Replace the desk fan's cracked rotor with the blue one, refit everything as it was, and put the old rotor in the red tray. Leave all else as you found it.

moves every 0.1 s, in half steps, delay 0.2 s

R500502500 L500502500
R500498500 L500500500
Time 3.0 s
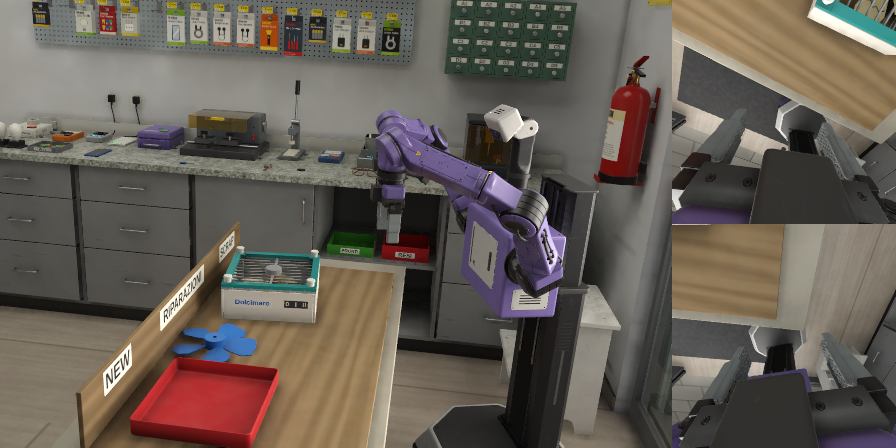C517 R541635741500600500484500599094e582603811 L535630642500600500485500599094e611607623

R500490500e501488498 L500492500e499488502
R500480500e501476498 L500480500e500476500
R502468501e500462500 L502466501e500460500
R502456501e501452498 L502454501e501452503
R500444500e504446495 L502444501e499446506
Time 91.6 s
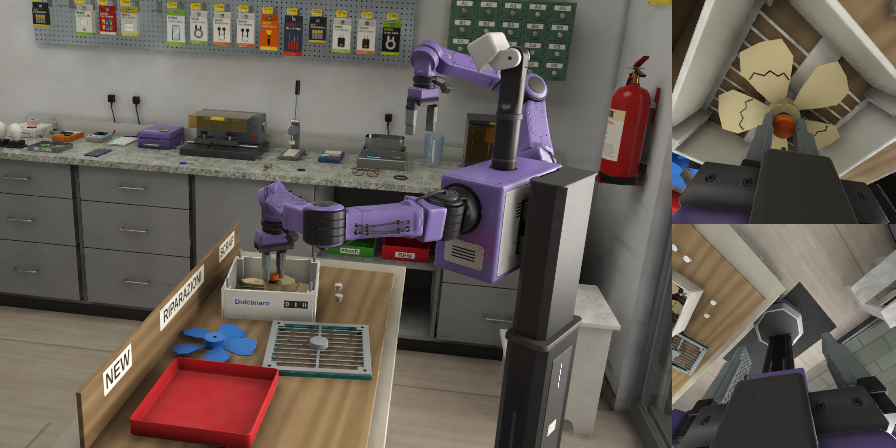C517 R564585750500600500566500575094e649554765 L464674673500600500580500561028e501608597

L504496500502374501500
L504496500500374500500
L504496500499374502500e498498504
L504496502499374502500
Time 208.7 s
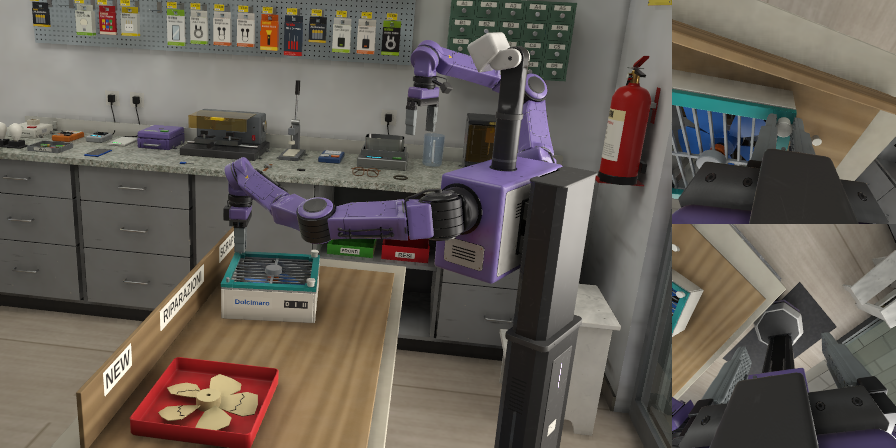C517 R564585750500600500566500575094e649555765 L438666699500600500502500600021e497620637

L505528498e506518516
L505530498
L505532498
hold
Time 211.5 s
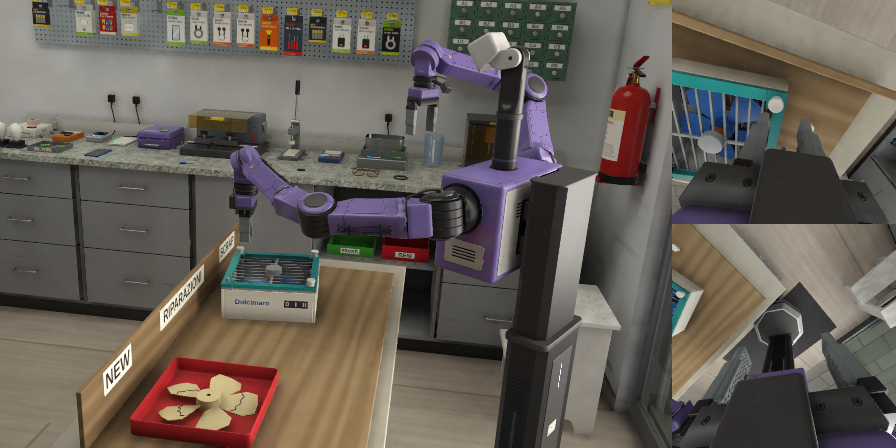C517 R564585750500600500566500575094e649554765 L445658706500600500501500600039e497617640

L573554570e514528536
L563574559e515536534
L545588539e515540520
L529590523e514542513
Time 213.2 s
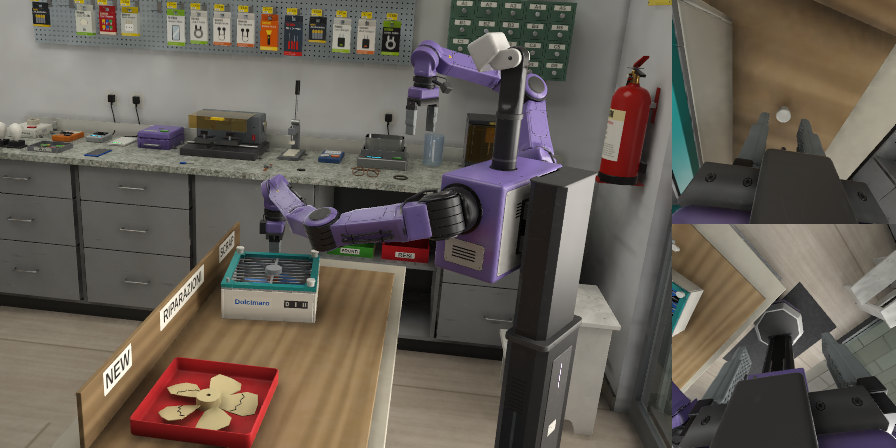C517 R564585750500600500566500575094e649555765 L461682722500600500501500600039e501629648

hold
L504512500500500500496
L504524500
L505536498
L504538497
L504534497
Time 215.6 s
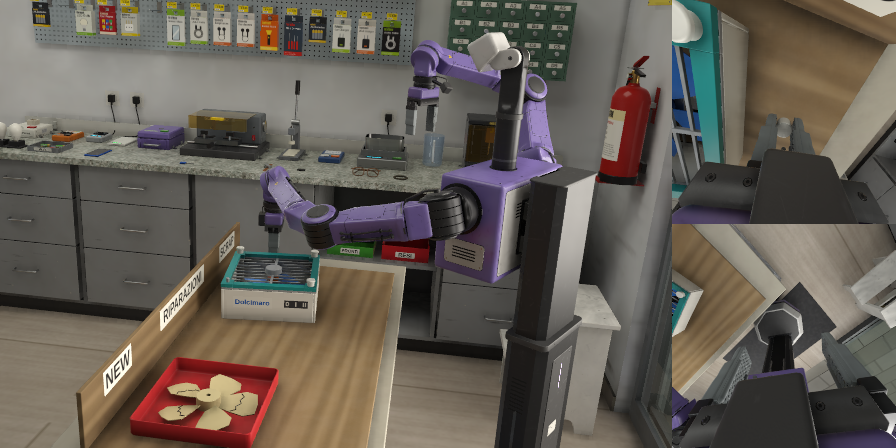C517 R564585750500600500566500575094e649555765 L459670717499600500501500600021e498624642

L471432398e488478423
L469446390e493482417
L468460382e498488417
L468468381e504494418
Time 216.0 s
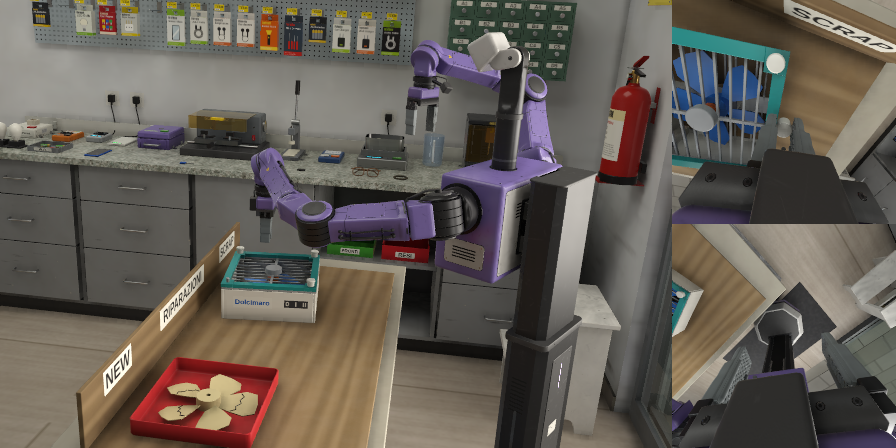C517 R564585750500600500566500575094e649555765 L454657699499600500502500600021e496619628

L467476380
L468484378
L466488377
L467492380e518502435
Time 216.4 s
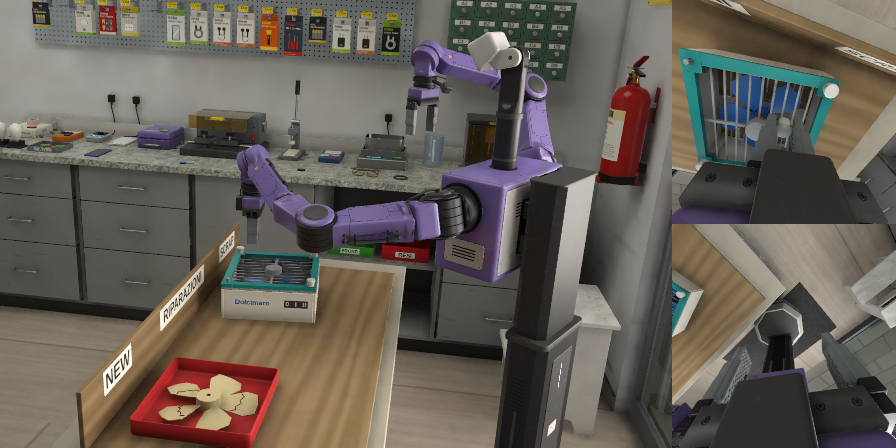C517 R564585750500600500566500575094e649554765 L447652678500600500502500600021e497617611

L466496382
L469498388500500500500
L474500406
L483504430
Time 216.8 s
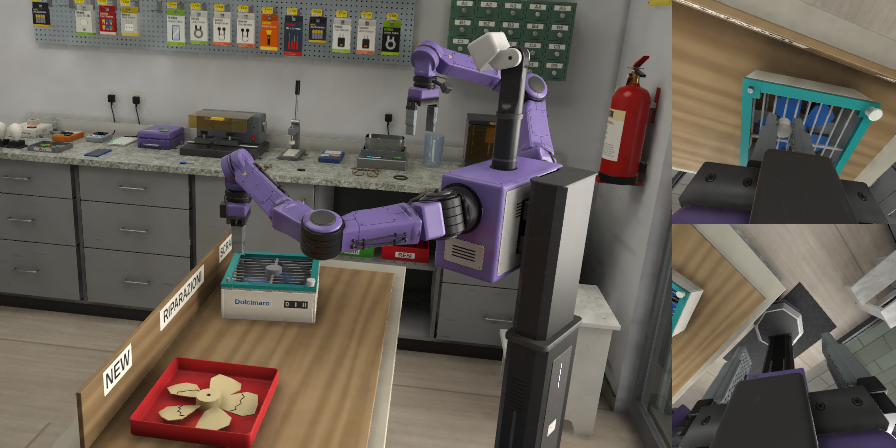C517 R564585750500600500566500575094e649554765 L440651656500600500502500600021e501615598

L492514461
L499522484
L504520497
hold
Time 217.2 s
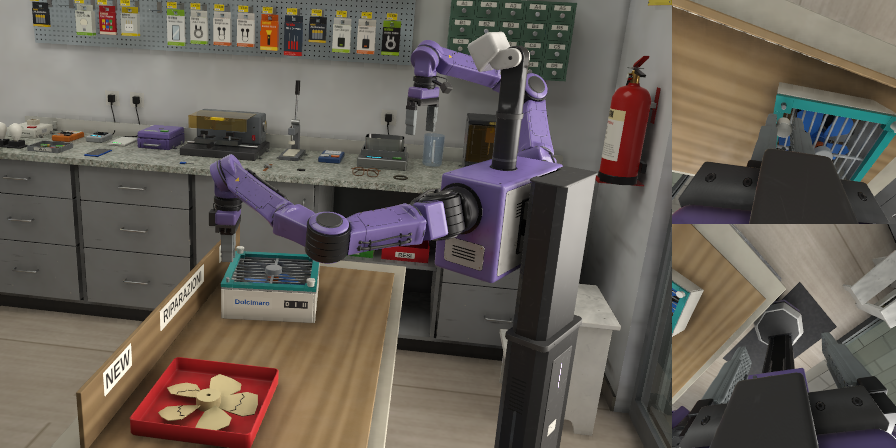C517 R564585750500600500566500575094e649554765 L438653646500600500502500600021e503615593

L504502500
hold
hold
L504512502
L504526502
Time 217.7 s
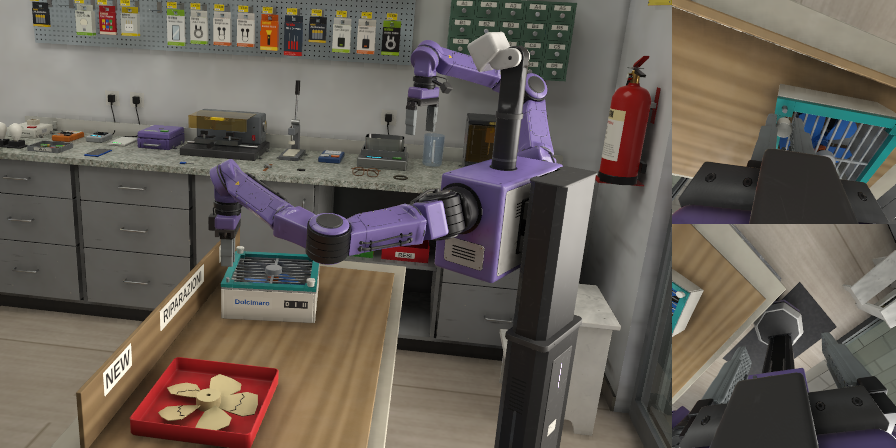C517 R564585750500600500566500575094e649554765 L438655646500600500502500600021e503615593

L504540502
L505544503
L506538501
L504526500
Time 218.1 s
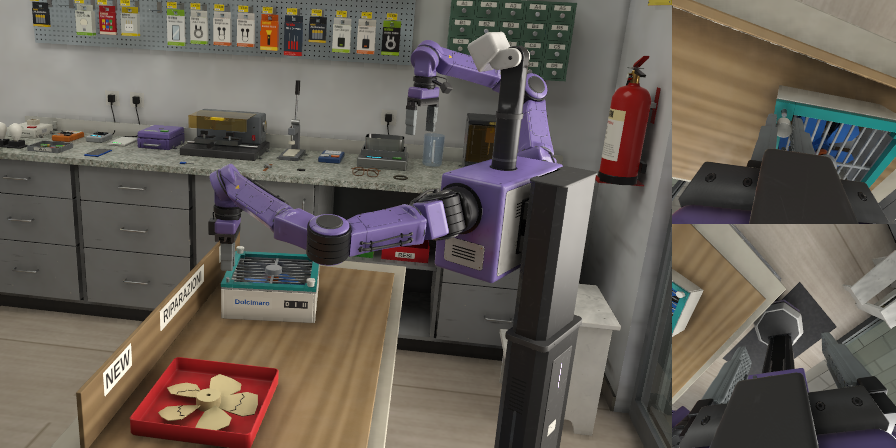C517 R564585750500600500566500575094e649554765 L437660647500600500501500600021e503616592

L504514500
hold
hold
hold
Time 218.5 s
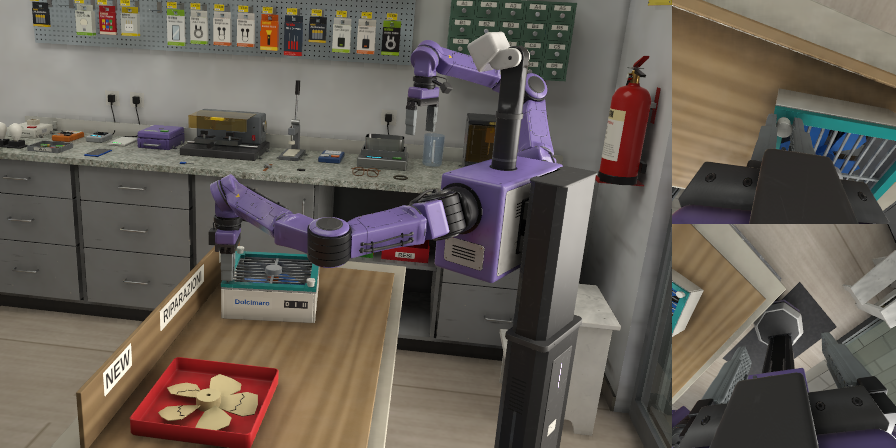C517 R564585750500600500566500575094e649554765 L438665647500600500501500600021e504617592

L504506500
L504514500
L504520500
L504522500
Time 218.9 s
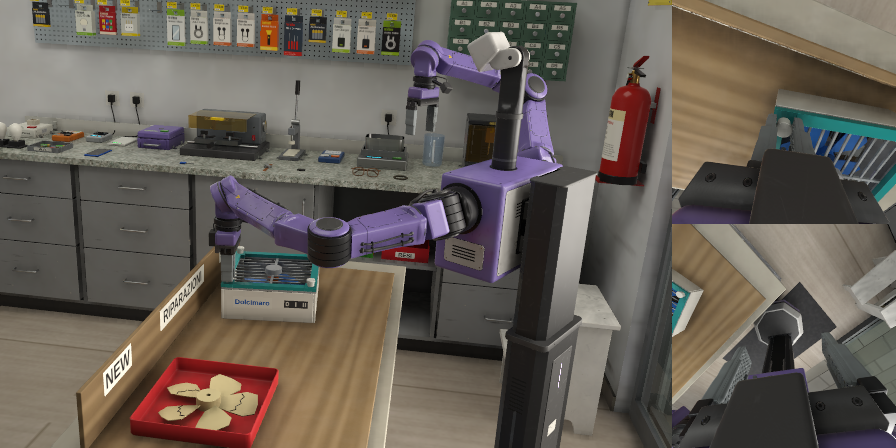C517 R564585750500600500566500575094e649554765 L438666647500600500502500600021e504617592

L504526500
L504530500
hold
hold
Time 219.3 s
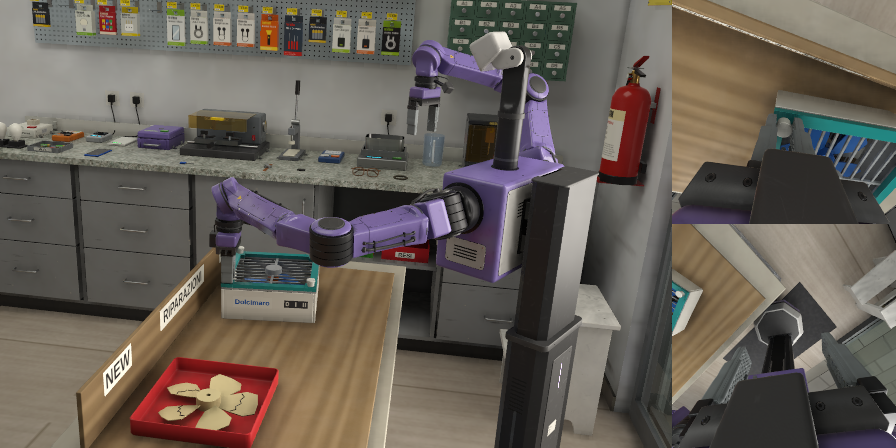C517 R565585750500600500566500575094e649554765 L437666647498600501501499600021e504617592

hold
L504518500
L504508500
L504502500
L504496500
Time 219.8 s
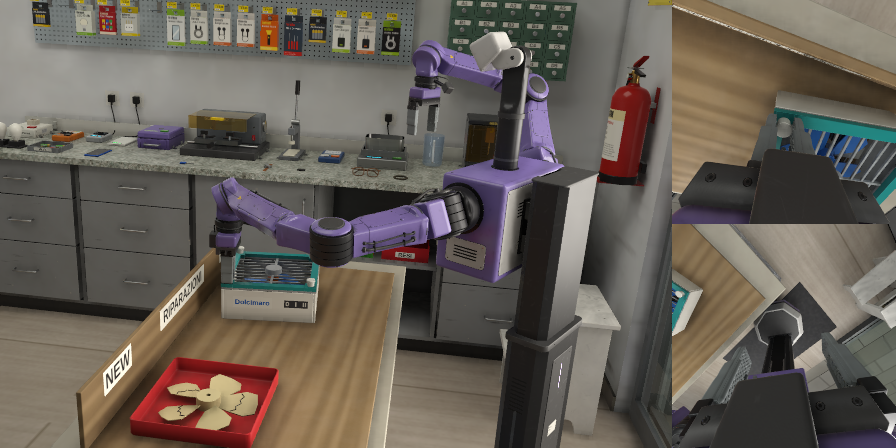C517 R565585750500600500566500575094e649554765 L437666647499600500501500600021e504617592

hold
hold
hold
L504496500500500500514
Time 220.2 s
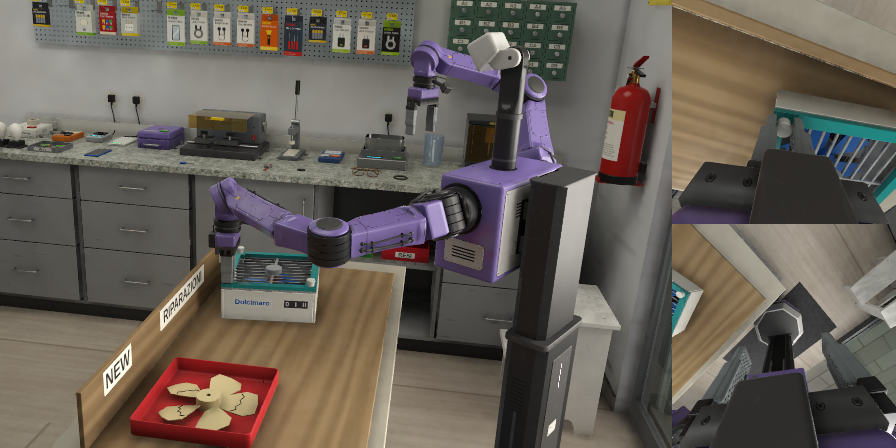C517 R564585750500600500566500575094e649554765 L437666647500600500501500600021e504617592

hold
hold
hold
hold
hold
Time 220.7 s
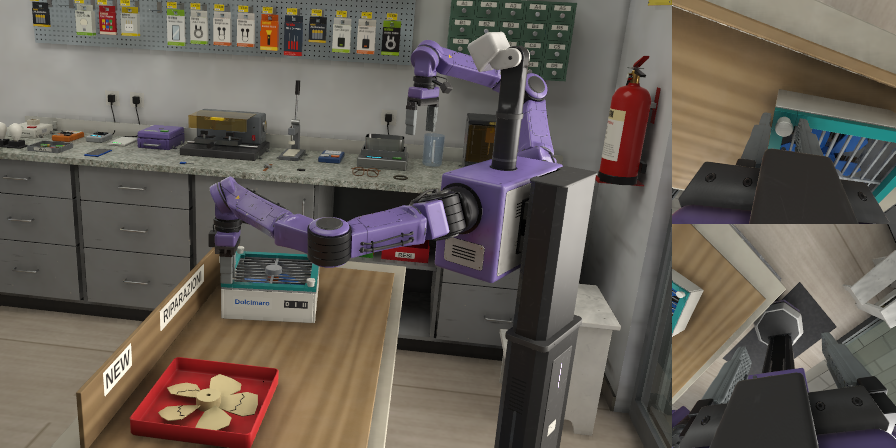C517 R564585750500600500566500575094e649554765 L437666647500600500501500600035e504617592

hold
L504484500
L506468501
L512442499
L523426498500500500540
L547418494500500500540
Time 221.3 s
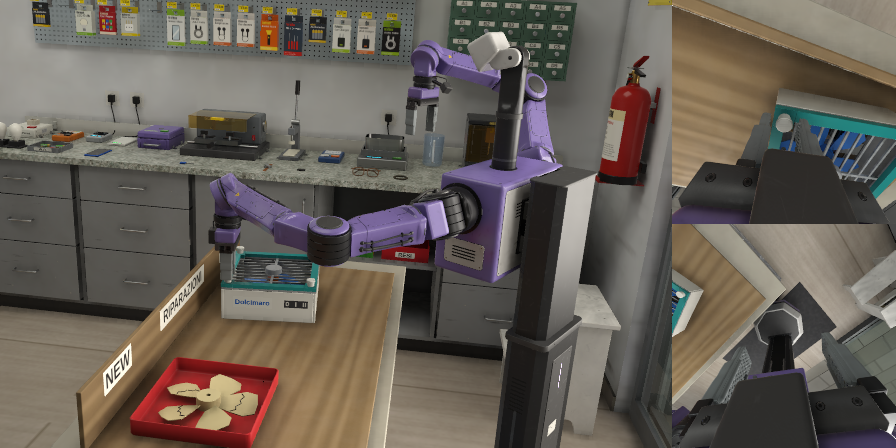C517 R564585750500600500566500575094e649554765 L438661647500600500501500600035e504615592

L571422490500500500540
L587426486500500500530
L592432484
L587438484
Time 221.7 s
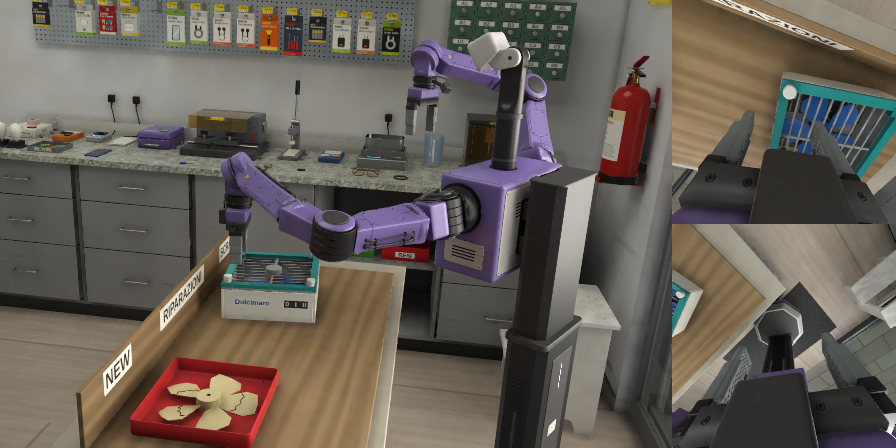C517 R564585750500600500566500575094e649554765 L448647645499600500501500600094e507611585

L579446487
L562458492
L545470495
L525484499
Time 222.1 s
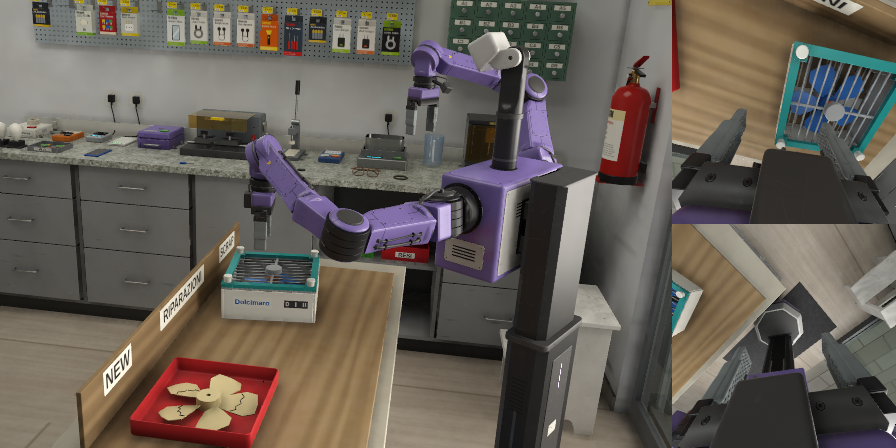C517 R564585750500600500566500575094e649554765 L462637642499600500501500600094e512608579

L513492500
hold
hold
hold
